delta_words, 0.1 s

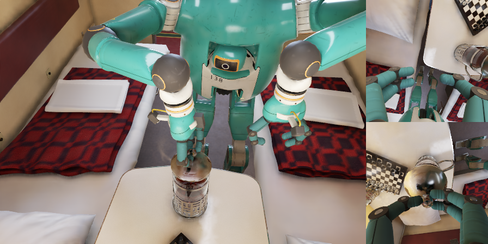R 25 559 448, 20 98 -6, 29 0 96, 14, tips 0 -17 129, 12 13 130, -12 14 130. L 220 542 474, 1 100 0, -100 1 -7, 44, tips 0 31 130, 12 -30 131, -12 -30 131. Camera 784, 0 70 71, 100 0 0

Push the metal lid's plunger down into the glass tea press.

R down 3 away 2 close 13t500509496i500492496m500491496 L right 0t500500500i500499500m500499500
